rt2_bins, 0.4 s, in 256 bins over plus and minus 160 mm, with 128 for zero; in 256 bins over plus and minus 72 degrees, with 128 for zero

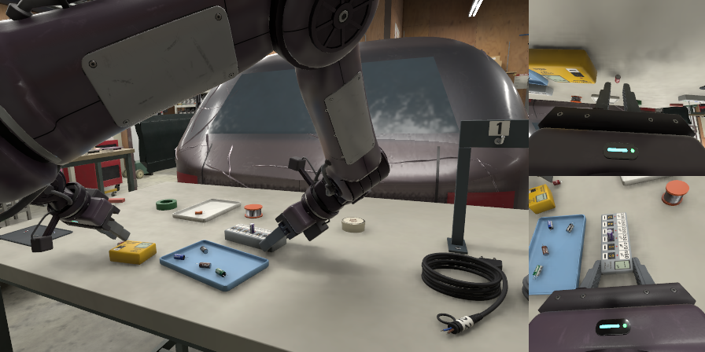R 585 -283 19, 19 72 -67, 97 -26 0, 55. L 487 40 31, 71 -2 -71, 2 100 0, 22. Camera -19 -510 275, 91 37 -19, 37 -93 -3

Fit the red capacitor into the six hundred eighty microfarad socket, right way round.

0 128 128 128 128 128 128 152 131 129 129 128 128 129 255
